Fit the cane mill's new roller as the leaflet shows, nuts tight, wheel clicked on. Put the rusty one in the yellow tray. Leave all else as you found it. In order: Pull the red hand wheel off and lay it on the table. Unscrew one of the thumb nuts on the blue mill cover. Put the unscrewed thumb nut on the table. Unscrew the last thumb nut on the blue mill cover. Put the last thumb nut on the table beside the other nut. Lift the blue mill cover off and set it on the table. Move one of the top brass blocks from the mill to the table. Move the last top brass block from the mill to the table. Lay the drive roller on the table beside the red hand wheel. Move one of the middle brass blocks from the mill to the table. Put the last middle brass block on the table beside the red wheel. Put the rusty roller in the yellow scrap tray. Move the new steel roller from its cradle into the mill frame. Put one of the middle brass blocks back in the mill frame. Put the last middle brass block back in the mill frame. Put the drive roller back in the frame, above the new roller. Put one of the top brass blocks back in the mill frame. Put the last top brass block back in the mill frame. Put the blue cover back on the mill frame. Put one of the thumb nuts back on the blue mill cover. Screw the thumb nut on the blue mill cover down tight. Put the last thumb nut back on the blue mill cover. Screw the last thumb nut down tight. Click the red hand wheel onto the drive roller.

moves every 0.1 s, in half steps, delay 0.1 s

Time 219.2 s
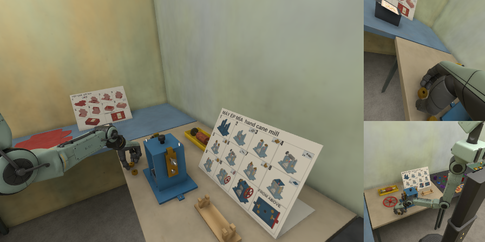C523 R421635449500600500531500595039t519527649i531585650m508585650r487548580e393557339

Rt500505500i500495500m500496500
Rt500504500i500495500m500496500
Rt500504500i500495500m500496500
Rt500504500i500495500m500495500
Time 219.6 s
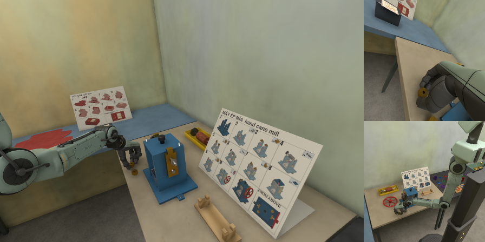C523 R421635449500600500531500595027t520533649i531578650m508580650r487548580e393557339

Rt500499500i500499500m500495500
Rt500503499i500498499m500499499
Rt501510497i499496498m500498498r500500498
Rt501514496i499494498m499497498r500500496
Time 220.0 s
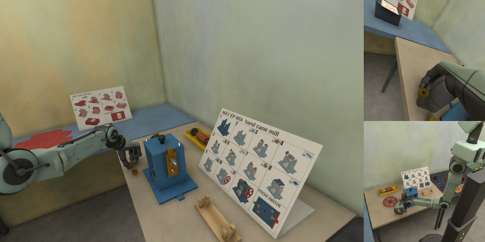C523 R421635449500600500531500595023t520534649i531575650m508577650r487548580e393557339

R500500500t501512497
R500496500500498500500m500495499r500500496
R500476500500494500500r500500497
R500452500500488500500t501511497r500500497
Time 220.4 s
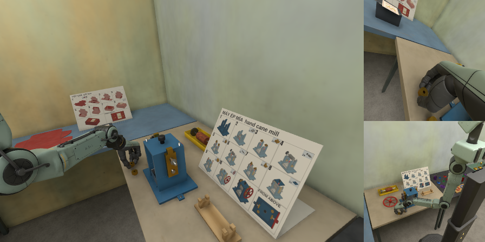C523 R421635449500600500530500595021t519536648i531575650m508577650r487548575e393557338

R501428499500478500500m499494498r500501497
R504412499500470500500t501513497i499493498r500501497
R506406497499466501500t502514496i499492498m499493497r500501497
R509408494499464501500t502515496r500501497
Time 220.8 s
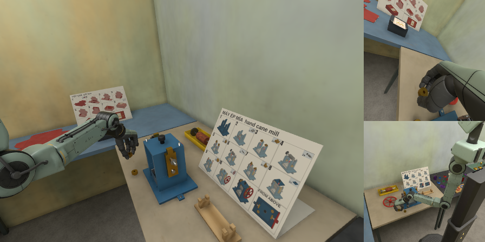C523 R422618448501600501512499599021t519536648i531575650m508577650r487549571e393557337

R513412493499464501500m500493497
R519416490499464501500r500501498
R527420482499464501500r500502499
R537430475499466501500
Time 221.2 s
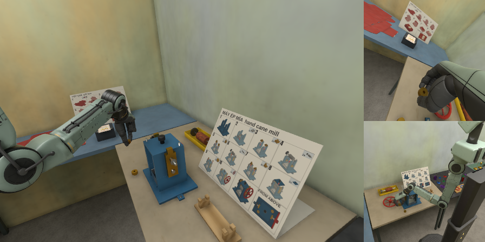C523 R425599446500600501485499599021t519536648i531575650m508576649r487551568e395557341

R554444464499466501500
R567454454499464501500
R574458450497464500500
R576462449497466500500
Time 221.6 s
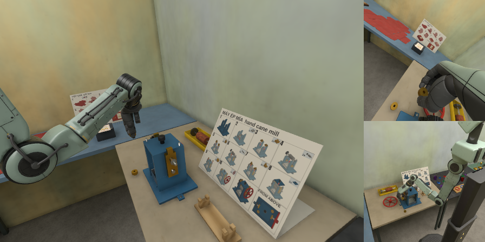C523 R437587438500600501459499591021t519536648i531575650m508576649r487552568e401556347

R570470452497466500500
R560482458497466500500
R543500472497472500500
R523514486497480500500
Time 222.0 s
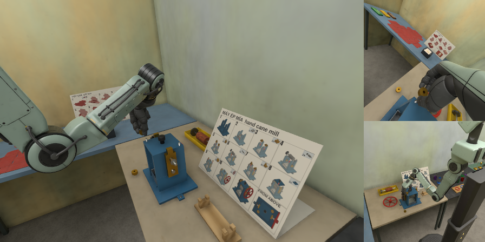C523 R451582428500600501438499578021t519536648i531575650m508576649r487552568e412554353

R509512494
hold
hold
R500500497499500501500
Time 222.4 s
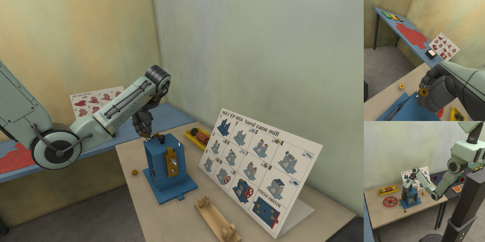C523 R453584427500600500433500574021t519536648i531575650m508576649r487552568e415553354

R501504496500500503500
R503508497
R501512499501500501500
R500514500
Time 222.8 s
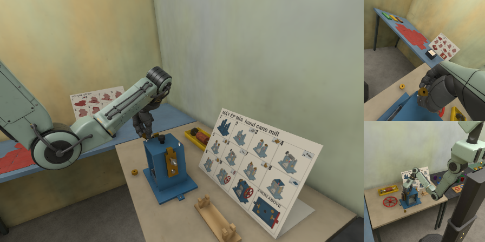C523 R453585426499600500433499574021t519536648i531575650m508576649r487552568e415553354

R500514500500504500500
R500510500500524500500
R499504499499548501500
R500500497500558500500
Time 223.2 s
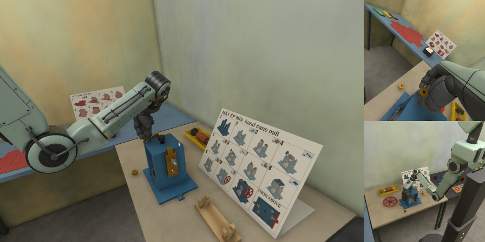C523 R453588426498600501443498582021t520536648i531575650m508576649r487552568e413554352

R501500499500556500500
R500500500500534500500
R500500500500512500500
hold
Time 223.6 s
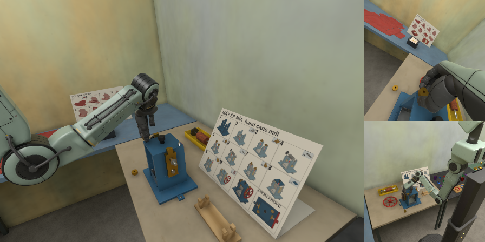C523 R453588426498600501472498596021t519536648i531575650m508577649r487552568e405556346

hold
Rt501511497i499494498m500494498
Rt500504499i500498499m500498499
Rt500499500i500501500m500501500
hold
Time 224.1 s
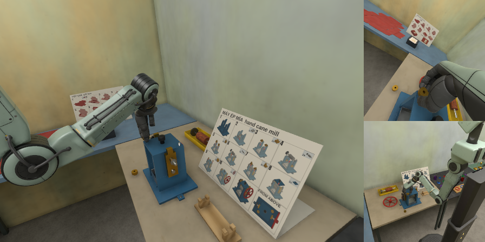C523 R453588426498600501472498596022t519536648i531575650m508577649r487552568e404556345

Rt500499500i500501500m500501500
Ri500501500m500501500
Rt500497500i500503500m500503500
Rt500493500i499509500m500507500r500498503
Rt500493500m500506500r500497507
Ri500505500m500503500r500497508
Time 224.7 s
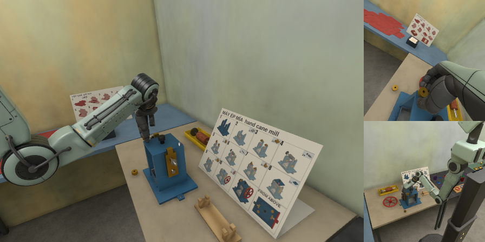C523 R453588426498600501472499596034t519530648i531582650m508583649r487551569e404556345

Ri500501500r500499507
Rr500499505
R499500501r500500503
R483500511499500499500r500500502
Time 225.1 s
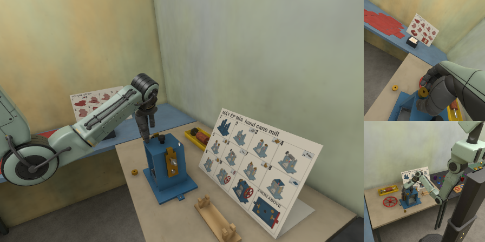C523 R453588426498600501472499596039t519527648i531585650m508585649r487548578e404556345

R467500524499500496500
R468500531499500496500
R480500531t501502500
R492500532t501506500
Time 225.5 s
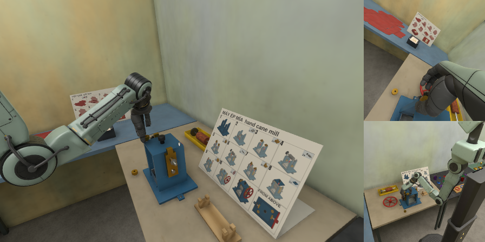C523 R447588431500600499472501596045t520521649i531585650m508585649r487549580e403556346

R504500533t499508499
R517500529t496510499
R525500523t493509499
R532500513t489505499
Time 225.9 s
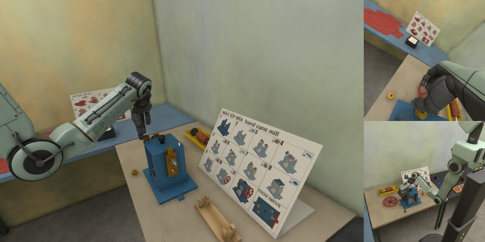C523 R447588437500600499473501596036t528530648i531585650m508585649r487549580e405556349

R537502501t488499500
R534502486t490494501
R523502475t494491501
R510502470t497490501
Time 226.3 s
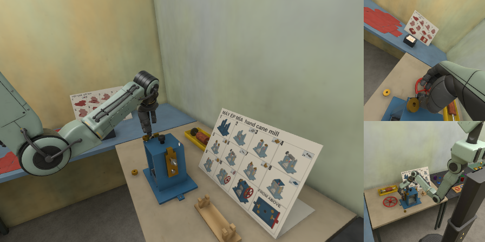C523 R454588437500600500472500596030t515536647i531585650m508585649r487549580e408555351

R499502467t501489501
R488500473t504491501
R480500480t506495501
R473502490t507498501
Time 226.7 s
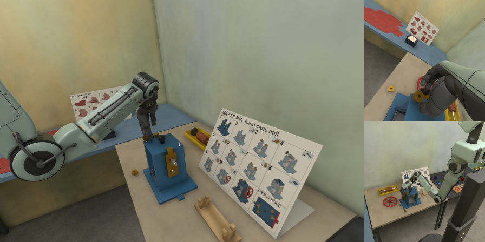C523 R453588431500600500472500596043t512523648i531585650m508585649r487549580e406556348

R470500501t508501501
R476498512t506504500
R480500522t505507500
R491502528t503510500
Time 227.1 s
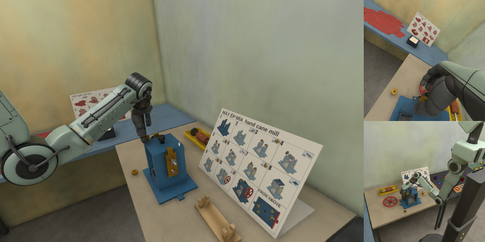C523 R448588431500600500472500596048t521518649i531585650m508585649r487549580e403556346

R501500530t500511499
R514500528t497511499
R525500523t494509498
R532500513t490506499
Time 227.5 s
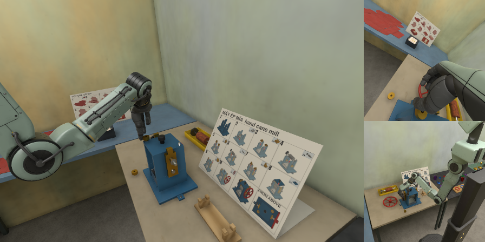C523 R447588437500600499472500596036t528530649i531585650m508585649r487549580e405556349

R535502499t489500500
R531502486t490495501
R524502476t492490501
R510502470t496488501
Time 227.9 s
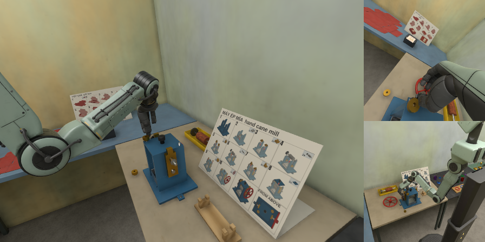C523 R454588437500600500472500596028t517538647i531585650m508585649r487549580e408555351

R499502467t499487502
R488502473t503488502
R479500478t506491502
R473500490t508496501
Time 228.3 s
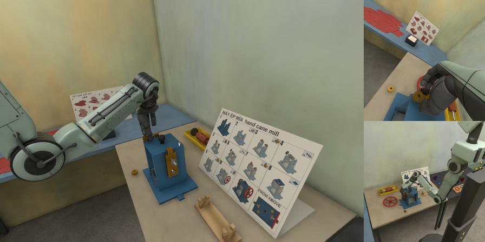C523 R453588431500600500472500596043t512524649i531585650m508585649r487549580e406556348

R472500500t508500500
R476500512t505503500
R481502521t504507499
R493502527t502508499
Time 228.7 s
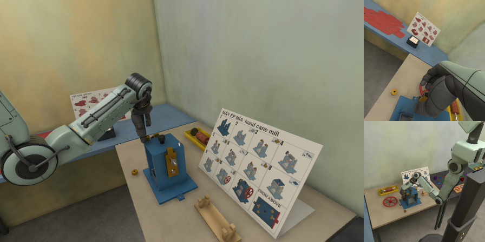C523 R447588431500600500472500596048t521518649i531585650m508585649r487549580e403556346

R501500530t500510499
R514500528t497511499
R525500523t493510499
R532500513t490507499
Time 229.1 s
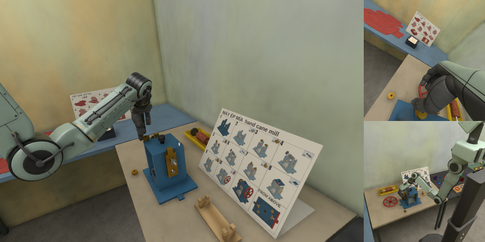C523 R447588437500600499472500596038t529528648i531585650m508585649r487549580e405556349

R535502499t488501500
R534502486t489495500
R524502476t491491501
R510502470t495489502
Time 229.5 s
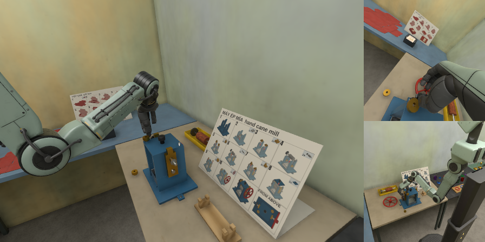C523 R454588437500600500472500596029t517537647i531585650m508585649r487549580e408555351

R499502467t499489502
R488502473t503491502
R480500480t505494501
R473500490t507497501
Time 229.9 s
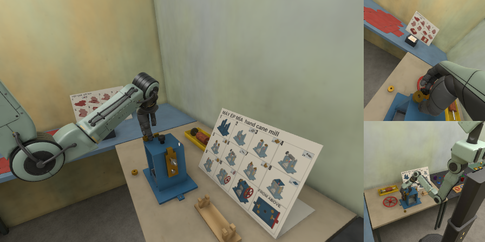C523 R453588431500600500472500596042t511524649i531585650m508585649r487549580e406556348

R472500500t509500500
R474500511t509504500
R478500521t507507500
R488500528t504510499
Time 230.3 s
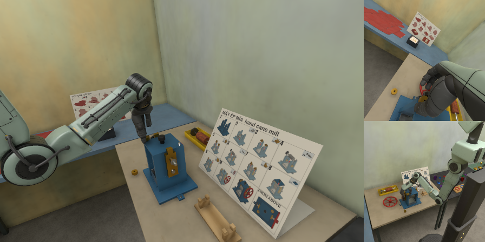C523 R448588431500600500472500596048t520518649i531585650m508585649r487549580e403556346

R501500533t501511499
R514500528t498511498
R525500523t495509499
R532500513t491505499
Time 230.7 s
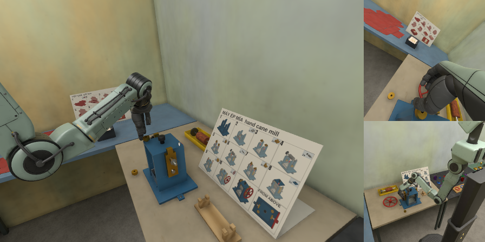C523 R447588437500600499472501596036t528530648i531585650m508585649r487549580e405556349

R535502499t489500500
R531502486t490495501
R524502476t492490502
R513502470t495487502
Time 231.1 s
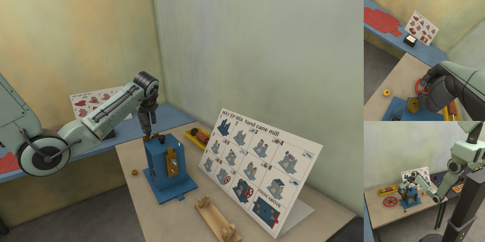C523 R454588437500600500472500596028t518539646i531585650m508585649r487549580e408555351

R501502466t499486502
R489502460t502488501
R485500459t505492501
R489500472t505498501
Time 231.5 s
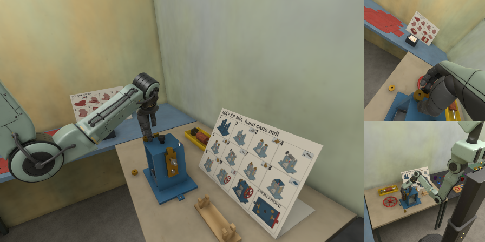C523 R453588429500600500472500596043t515524648i531585650m508585649r487549580e406556348

Rt503503500
Rt502505500
hold
hold
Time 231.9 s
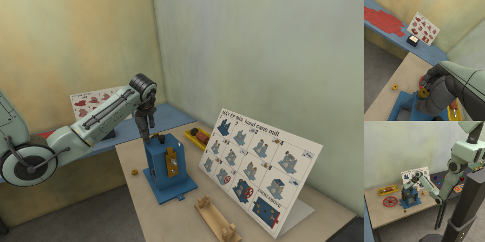C523 R453588427500600500472500596041t519526649i531585650m508585649r487549580e404556345

hold
R484502510
R469502522
R471502528
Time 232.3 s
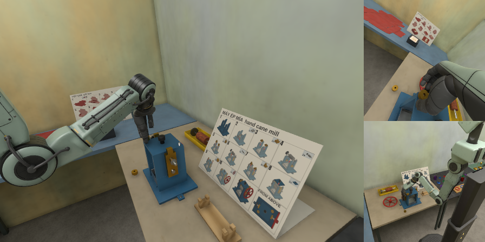C523 R450589428500600500472500596040t519527649i531585650m508585649r487549580e403556345

R481500529
R492500532t500506499
R502500534t499509499
R515500530t496510498
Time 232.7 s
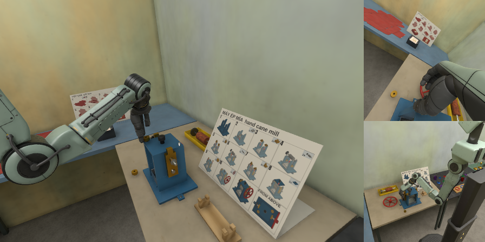C523 R446589434500600499472501596044t524522649i531585650m508585649r487549580e403556347

R525500523t494508498
R534500515t489508498
R537500501t487502500
R531502486t489496501
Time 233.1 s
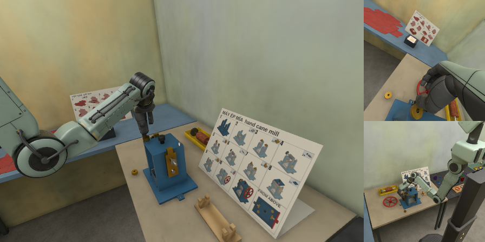C523 R450589438500600500472500596029t522537646i531585650m508585649r487549580e407555350

R524504476t493492502
R510502470t497490502
R498502469t501489502
R488500476t503493501
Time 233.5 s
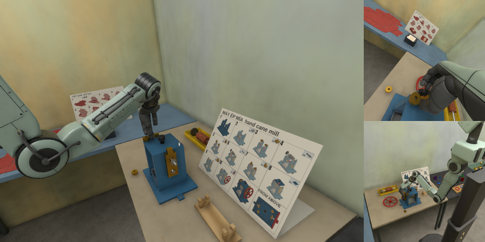C523 R455589433500600500472500596036t512530648i531585650m508585649r487549580e408555350

R479500481t506495501
R473500487t508497500
R469500491t509501500
R475500491t508504500
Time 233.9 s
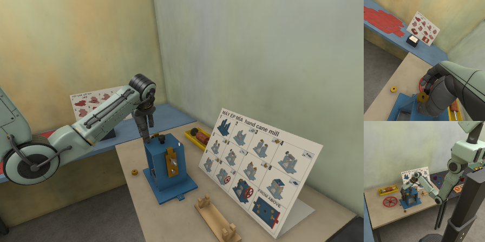C523 R450589429500600500472500596046t515520649i531585650m508585649r487549580e404556346

R487500490t505505500
R514500489t500504500
R535500491
R530500493
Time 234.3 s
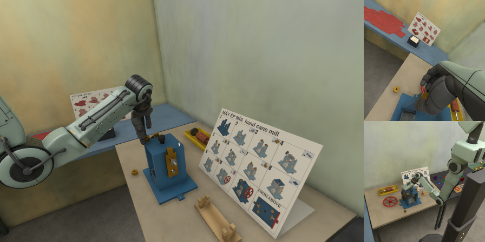C523 R450589427500600500472500596040t521526649i531585650m508585649r487549580e402556344

R511500497
Rt499500500
hold
Rt499502500i500498500m500499500
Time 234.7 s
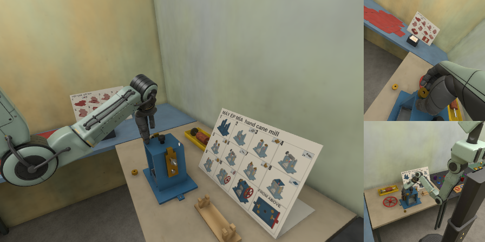C523 R453589427500600500472500596039t520527649i531585650m508585649r487549580e404556345

R500500500t500505500i500495500m500496500
R500500500501502499500t500505500
Rt500505500i500495500m500496500
Rt500505500i500495500m500496500
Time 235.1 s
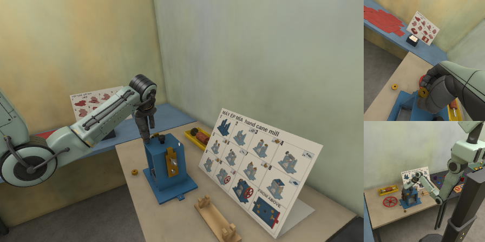C523 R453589427500600500473500596031t520532649i531581650m508581649r487549580e403556345

Rt500505500i500495500m500496500
Rt500499500i500495500m500496500
Ri500495500m500496500
R499500501500504500500i500500499m500496501
